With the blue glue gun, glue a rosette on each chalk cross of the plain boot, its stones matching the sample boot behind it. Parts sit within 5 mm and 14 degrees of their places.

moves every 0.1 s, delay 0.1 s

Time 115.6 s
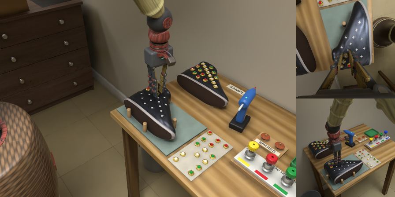C539 R510642444501600500414501449023e453493402

R517481497493497494540
R533490497488495490540
R545498496484494486540
R553502495481493483540
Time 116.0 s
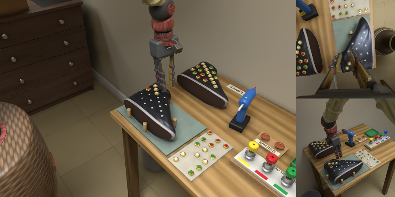C539 R523637442515598484418503443037e453496406

R558500494480492481535
R560499494479492480500
R561499493478491479500
R560502492478491479500
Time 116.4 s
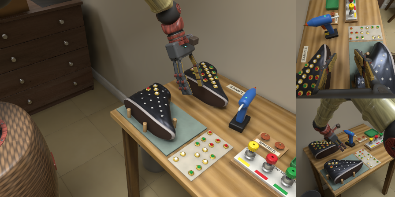C539 R549638440542581459427504432072e460512416

R558505491479491480500
R553510489481492481500
R544514487484493483500
R529514488488495488500
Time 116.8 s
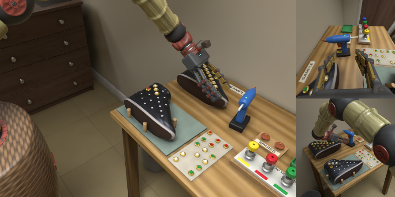C539 R572642435565553446435501424072e468533422

R516511490493496493500
R507505494497498496500
hold
hold
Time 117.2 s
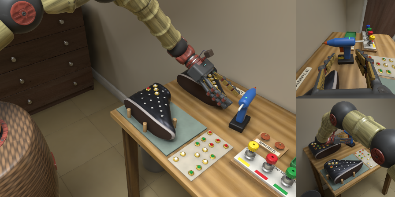C539 R577645433570545444438500422072e470540423

hold
R506503492500499500500
R513507485500498500500
R518510481500498500500
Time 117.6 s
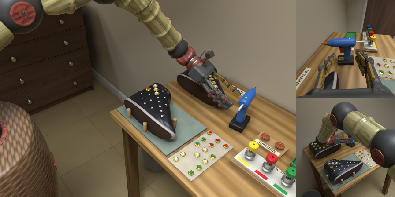C539 R580647430570545445439500421072e472542421

R519511481501498500471
R518510484
R514507488
R507502493
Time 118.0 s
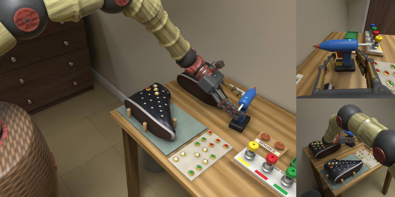C539 R588652424571546446440500420072e476547417

R501500497
hold
hold
hold
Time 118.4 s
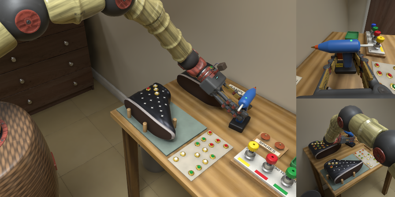C539 R588652424571546447440500420047e476547417

hold
R498489498499500501500
R495478498497500502500
R488461500493498504500
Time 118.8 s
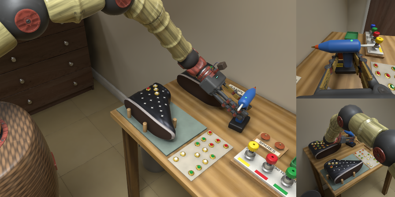C539 R587649423571546446440497420047e476544416

R477453500489497507500
R461456501485497511500
R447467501481497514500
R439478501478496516500
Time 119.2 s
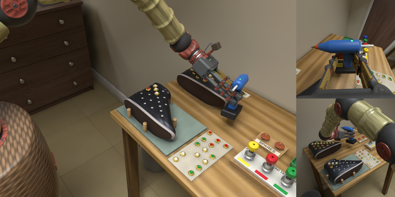C539 R571632424567544440448471420046e467526418

R436484501477495516500
R434487501476495516500
R433487501476496516500
R433487502477496517500
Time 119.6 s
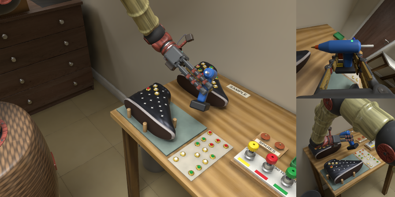C539 R543626426562538431466435433046e454518425

R433489502477496517500
R433492501477496516500
R434496501478496515500
R440500501481496513500
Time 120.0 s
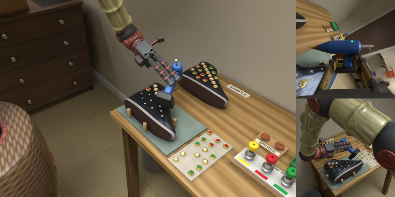C539 R514623428559529425489410457046e441514433

R447503500484497511500
R461504499489499508500
R476504500493500505500
R489503499497500503500
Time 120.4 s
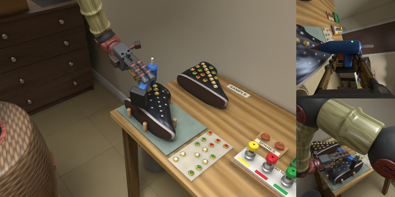C539 R497625429559523423502404473046e433516439

R496502498
Re503504508
hold
hold
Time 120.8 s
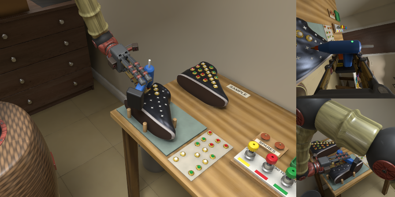C539 R496626428559523422503404473046e433516439

R499498499499500500500
hold
R500499498
R503501495
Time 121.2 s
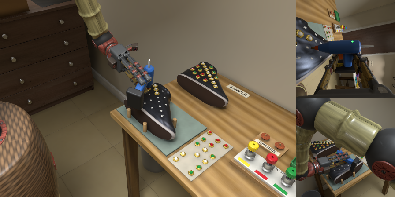C539 R496626429559523422503404474046e433517440

R505504492
R504502493
hold
R499498499
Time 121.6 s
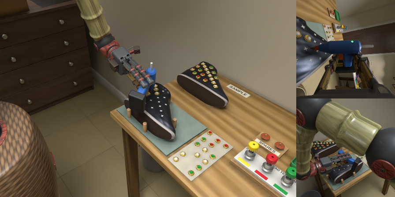C539 R498628427559523422503404474046e434518439

R498498499500500500490
R499498499500500500490
R500498499500500500490
hold
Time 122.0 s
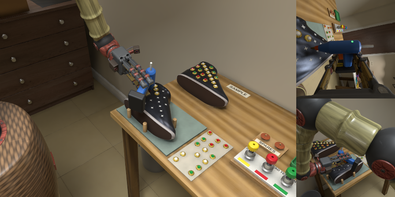C539 R498628427559523422503404474044e434518439

R500498498500500500490
R499498498500500500490
R499498499499500500490
R499498499499500500490
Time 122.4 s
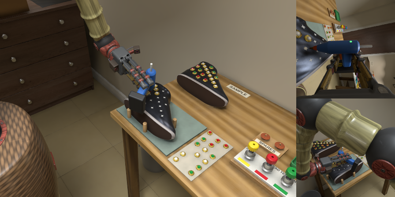C539 R498628427559523422503404474038e434518439

R500498499500500500490
hold
hold
R499497498500500500510
R499496499500500500505
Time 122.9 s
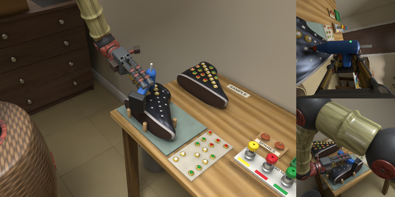C539 R498628427559523422503404474038e434518439

R499494499
R500491499
R500488498
R502486498
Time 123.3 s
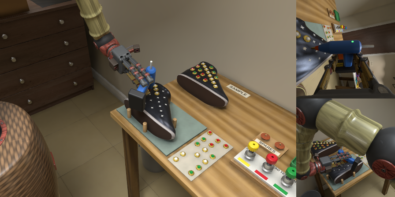C539 R498626427559523422503404473046e434516438

R513488498504501497500
R528492499508502494500
R544496499512503491500
R555498498515504488500
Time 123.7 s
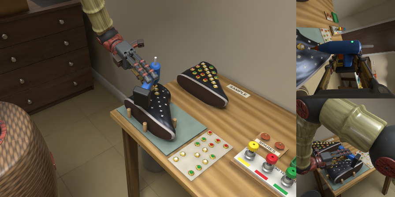C539 R506622427558526423496406466046e439514434

R560501498518505486500
R561503498520505485500
R562505499521504484500
R562507499522504483500
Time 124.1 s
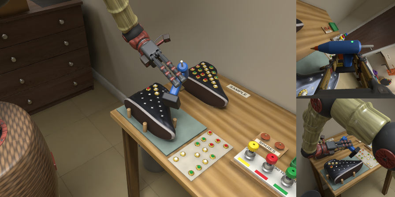C539 R533624426558534426474422443046e452517427

R561508499522505483500
R561509499522505483500
R562509499522505483500
R561510498522505483500
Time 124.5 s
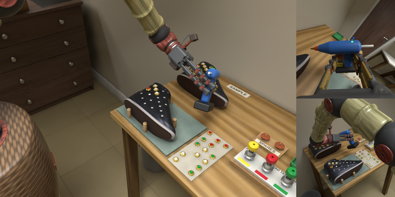C539 R560629425562541433451454426046e464526421

R556518499521504484500
R548527499519503485500
R533535500515503488500
R519537500511502491500
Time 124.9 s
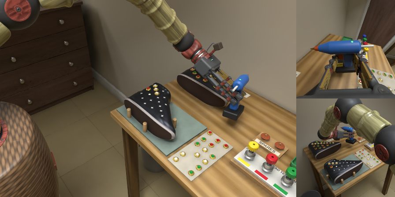C539 R584640424567545441439489422046e474541418

R508530500507500495500
R503520499504499498520
R500508499
hold
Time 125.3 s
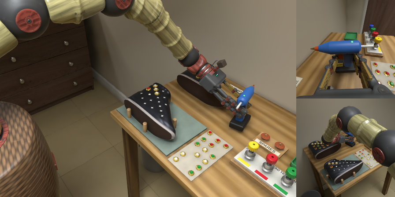C539 R588652424569545444438500422046e476549417

R498500500500500500500
hold
hold
hold
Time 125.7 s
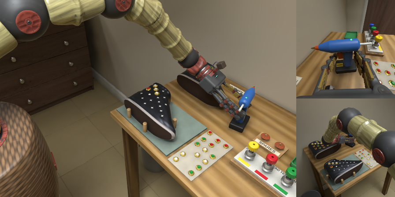C539 R587652425569545444438499422066e476549418

hold
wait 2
R492494504
R484488510
R475482516
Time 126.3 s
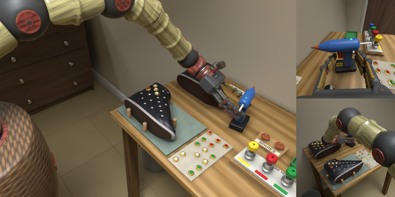C539 R585651426570545444438499422066e474546419

R470481516501500501460
R470486503503498505460
R473493485505496511460
R473500463508494517500
